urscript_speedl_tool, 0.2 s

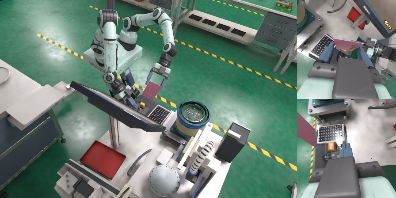R -24 930 776, 63 68 -37, -51 0 -86, 1. L 81 811 832, -37 66 -66, -92 -34 19, 76. Camera 1042, 5 74 67, 100 -6 0

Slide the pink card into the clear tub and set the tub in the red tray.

speedl(in_tool([0.000, 0.000, 0.000, 0.00, 0.00, 0.00]), a=5) # right
rq_move(255) # right
speedl(in_tool([-0.012, 0.097, 0.091, -0.10, -0.10, 1.25]), a=5) # left
rq_move(55) # left
